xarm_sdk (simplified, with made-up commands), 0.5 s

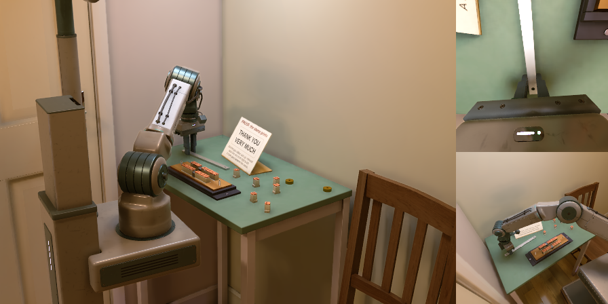R 448 546 15, 0 -1 -100, -97 -23 0, 17. Base. Camera -496 -1549 843, 44 83 -34, 88 -47 0
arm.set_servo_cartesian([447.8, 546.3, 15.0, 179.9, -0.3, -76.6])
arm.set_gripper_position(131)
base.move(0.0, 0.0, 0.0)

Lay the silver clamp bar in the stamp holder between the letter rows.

arm.set_servo_cartesian([445.9, 544.9, 60.0, 179.9, -0.3, -76.6])
arm.set_gripper_position(1)
